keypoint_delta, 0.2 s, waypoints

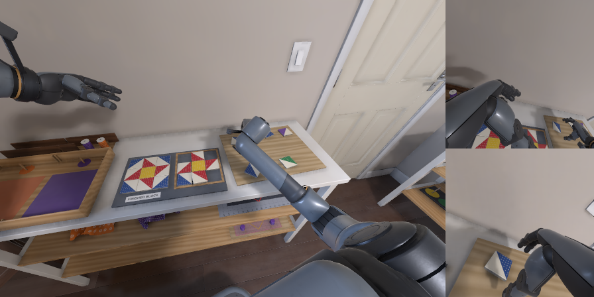R 100 467 589, -7 95 29, 16 -28 95, 83, tips 17 -3 123, 28 96 125, 6 96 124, -13 40 67. L -290 193 399, 77 58 25, 42 -17 -89, 96, tips 17 13 122, 29 -106 124, 6 -107 125, -18 -107 121. Camera 530, 0 68 73, 100 0 0

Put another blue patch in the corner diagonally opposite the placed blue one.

R490505518504495486501516473t500506500i500496500m500494500r500500500 L500500500
